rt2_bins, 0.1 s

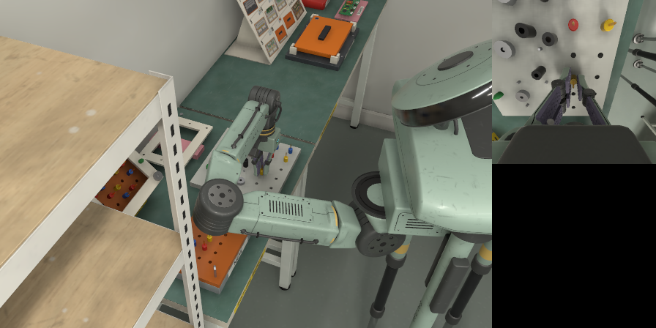R 495 -301 26, 0 0 -100, -95 32 0, 10. Base. Camera 451 755 1094, 6 -71 -71, -100 -8 0

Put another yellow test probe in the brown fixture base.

0 128 128 141 128 128 128 255 128 128 128
